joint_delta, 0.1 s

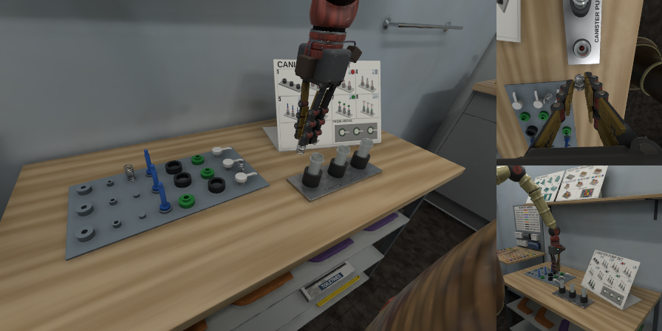R joints 9 23 41 91 1 25 -111, 550 -82 169, 0 1 -100, -98 -19 0, 19. Torso joints 409. Base. Camera 156 201 397, 76 -29 -57, -32 -95 6

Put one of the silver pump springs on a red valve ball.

R543510494487488508467498 B500500500
